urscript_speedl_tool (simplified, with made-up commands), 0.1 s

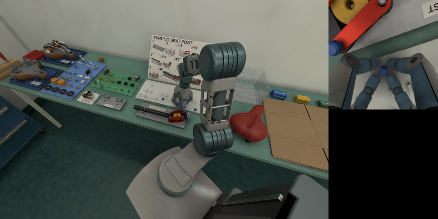R 110 655 551, 0 100 0, -13 0 99, 23, tips 0 -21 158, 21 0 157, 0 21 157, -22 0 158. Camera 1462, 0 79 61, 100 0 0

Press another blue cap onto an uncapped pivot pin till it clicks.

speedl(in_tool([0.000, 0.000, 0.000, 0.00, 0.00, 0.00]), a=5)
rq_move(233)
set_thumb([0.000, 0.010, 0.001])
set_index([0.000, 0.000, 0.000])
set_middle([0.000, 0.000, 0.000])
set_ring([0.000, 0.000, 0.000])
